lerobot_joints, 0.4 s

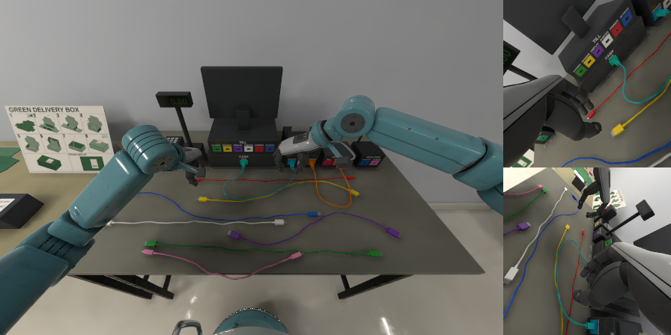R joints 84 45 -76 106 84 -60 -13, 499 -113 152, 9 -4 -99, 35 94 0, 26, tips 15 26 124, 21 67 126, 4 67 125. L joints 48 31 -38 123 28 -103 44, 488 168 127, 0 4 -100, -100 8 0, 26, tips 16 -26 124, 21 -68 125, 4 -67 126. Torso joints 311. Base. Head 0 46. Camera 147 0 518, 70 0 -72, 0 -100 0
{"right_j1.pos": 84.2, "right_j2.pos": 44.6, "right_j3.pos": -75.6, "right_j4.pos": 105.7, "right_j5.pos": 84.4, "right_j6.pos": -60.3, "right_j7.pos": -12.6, "right_grip.pos": 27, "right_thumb_x.pos": 15.1, "right_thumb_y.pos": 26.4, "right_thumb_z.pos": 124.4, "right_index_x.pos": 21.1, "right_index_y.pos": 67.1, "right_index_z.pos": 125.6, "right_middle_x.pos": 3.9, "right_middle_y.pos": 67.5, "right_middle_z.pos": 125.3, "left_j1.pos": 48.0, "left_j2.pos": 31.2, "left_j3.pos": -38.5, "left_j4.pos": 122.9, "left_j5.pos": 27.9, "left_j6.pos": -103.4, "left_j7.pos": 43.6, "left_grip.pos": 27, "left_thumb_x.pos": 15.6, "left_thumb_y.pos": -26.3, "left_thumb_z.pos": 124.4, "left_index_x.pos": 20.9, "left_index_y.pos": -67.7, "left_index_z.pos": 125.2, "left_middle_x.pos": 3.7, "left_middle_y.pos": -67.3, "left_middle_z.pos": 125.5, "t1.pos": 311.4, "forward.pos": 0.0, "left.pos": 0.0, "turn_left.pos": 0.0, "pan.pos": 0.0, "tilt.pos": 45.7}

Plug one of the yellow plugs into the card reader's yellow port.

{"right_j1.pos": 84.2, "right_j2.pos": 44.6, "right_j3.pos": -75.6, "right_j4.pos": 105.7, "right_j5.pos": 84.4, "right_j6.pos": -60.3, "right_j7.pos": -12.6, "right_grip.pos": 27, "right_thumb_x.pos": 14.9, "right_thumb_y.pos": 26.5, "right_thumb_z.pos": 124.4, "right_index_x.pos": 21.1, "right_index_y.pos": 67.0, "right_index_z.pos": 125.6, "right_middle_x.pos": 4.0, "right_middle_y.pos": 67.4, "right_middle_z.pos": 125.3, "left_j1.pos": 41.4, "left_j2.pos": 32.7, "left_j3.pos": -40.8, "left_j4.pos": 120.5, "left_j5.pos": 22.8, "left_j6.pos": -94.9, "left_j7.pos": 43.7, "left_grip.pos": 27, "left_thumb_x.pos": 16.2, "left_thumb_y.pos": -26.5, "left_thumb_z.pos": 124.4, "left_index_x.pos": 21.6, "left_index_y.pos": -67.9, "left_index_z.pos": 125.1, "left_middle_x.pos": 3.7, "left_middle_y.pos": -67.2, "left_middle_z.pos": 125.6, "t1.pos": 311.4, "forward.pos": 0.1, "left.pos": -0.1, "turn_left.pos": 0.0, "pan.pos": 0.0, "tilt.pos": 45.7}
